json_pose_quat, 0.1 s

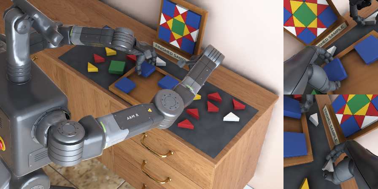R 713 -62 22, 0 0 -100, 49 87 0, 28, tips 15 25 125, 24 67 126, 6 68 125, -10 41 66, -21 39 59. L 592 96 39, 0 0 -100, -98 -18 0, 54, tips 15 -12 125, 24 -81 125, 7 -81 125, -10 -42 57, -22 -42 52. Camera -265 -959 1292, 43 54 -72, 78 -63 0
{"right": {"position": [0.713, -0.062, 0.022], "rotation": [0.000, -0.255, -0.967, 0.001], "gripper": 0.028, "thumb": [0.015, 0.025, 0.125], "index": [0.024, 0.067, 0.126], "middle": [0.006, 0.068, 0.125], "ring": [-0.010, 0.041, 0.066], "little": [-0.021, 0.039, 0.059]}, "left": {"position": [0.592, 0.096, 0.039], "rotation": [0.001, 0.769, -0.639, 0.001], "gripper": 0.054, "thumb": [0.015, -0.012, 0.125], "index": [0.024, -0.081, 0.125], "middle": [0.007, -0.081, 0.125], "ring": [-0.010, -0.042, 0.057], "little": [-0.022, -0.042, 0.052]}}

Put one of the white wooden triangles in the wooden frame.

{"right": {"rotation": [0.000, -0.255, -0.967, 0.000], "gripper": 0.011, "thumb": [0.015, 0.027, 0.124], "index": [0.024, 0.063, 0.125], "middle": [0.006, 0.066, 0.125]}, "left": {"position": [0.594, 0.098, 0.033], "rotation": [0.001, 0.770, -0.639, 0.002], "gripper": 0.039, "thumb": [0.015, -0.020, 0.124], "index": [0.023, -0.077, 0.125], "middle": [0.007, -0.077, 0.125], "little": [-0.021, -0.041, 0.052]}}
